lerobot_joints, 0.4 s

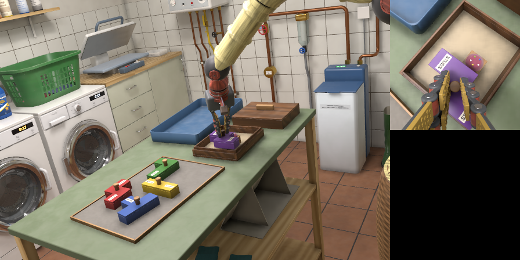R joints -2 32 22 79 -32 32 66, 781 -52 100, 32 -27 -91, -63 -78 1, 16. Torso joints 242. Camera -151 946 629, 69 -64 -35, -72 -68 -17
{"j1.pos": -1.8, "j2.pos": 32.4, "j3.pos": 21.9, "j4.pos": 78.7, "j5.pos": -31.7, "j6.pos": 31.9, "j7.pos": 65.9, "grip.pos": 12, "t1.pos": 242.1}

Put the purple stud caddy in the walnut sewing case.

{"j1.pos": -1.8, "j2.pos": 32.9, "j3.pos": 22.4, "j4.pos": 78.5, "j5.pos": -32.4, "j6.pos": 31.2, "j7.pos": 66.7, "grip.pos": 0, "t1.pos": 242.1}
